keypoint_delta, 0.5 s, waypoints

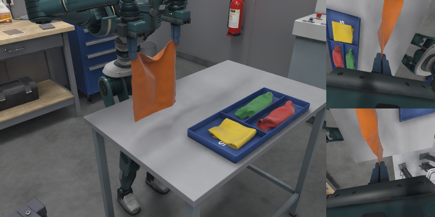R -110 344 986, 0 100 1, 67 0 -74, 2. L 43 342 1137, 0 100 -1, -68 0 74, 2. Base. Camera 665, -1 49 87, 100 2 0

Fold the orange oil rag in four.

R485504501504501495498501502 L487505503503499496497499503 B500500500
